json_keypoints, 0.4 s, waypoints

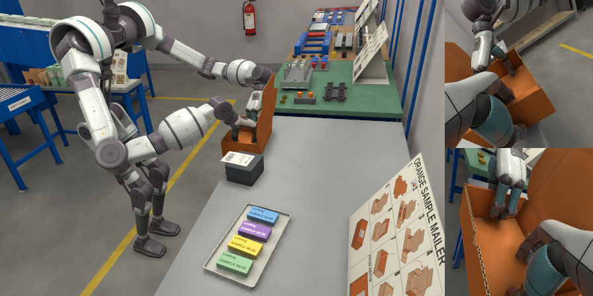R 687 -55 823, 0 0 -100, 70 71 0, 56, tips 22 19 153, 30 96 154, 6 96 154. L 675 117 829, 0 -8 -100, -1 100 -8, 13, tips 22 -47 151, 29 -79 154, 6 -81 153. Base. Camera 1088 -1250 1565, -34 79 -51, 93 34 -10
{"right": {"points": [687.2, -55.5, 942.8, 660.5, -82.6, 822.7, 714.0, -28.2, 822.8], "thumb": [21.6, 19.2, 153.0], "index": [29.9, 96.0, 154.2], "middle": [5.7, 95.9, 154.2]}, "left": {"points": [674.8, 126.6, 948.7, 674.3, 133.2, 827.8, 674.8, 100.4, 830.5], "thumb": [22.0, -46.6, 150.9], "index": [29.3, -79.2, 154.0], "middle": [6.1, -80.7, 152.8]}, "base": [0.0, 0.0, 0.000]}

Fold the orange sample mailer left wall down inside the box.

{"right": {"points": [684.9, -57.0, 930.3, 658.3, -84.3, 809.9, 713.1, -28.6, 810.6], "thumb": [22.2, 16.9, 153.8], "index": [29.9, 95.1, 155.2], "middle": [6.1, 96.9, 155.0]}, "left": {"points": [676.2, 136.4, 948.9, 675.7, 126.7, 828.8, 676.0, 106.7, 832.2], "thumb": [24.3, -64.8, 144.5], "index": [29.7, -62.0, 148.7], "middle": [6.1, -75.0, 151.1]}}
